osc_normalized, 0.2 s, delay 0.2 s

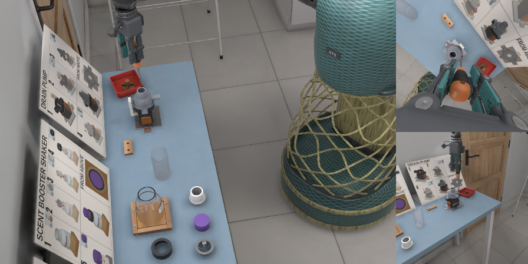R 798 -352 257, 3 1 -100, -6 -100 -1, 31. Camera 1584 916 1433, -43 -53 -73, -73 68 -6

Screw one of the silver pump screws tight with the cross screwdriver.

[-0.005, 0.008, -0.011, 0.002, 0.002, 0.099, 1.00]
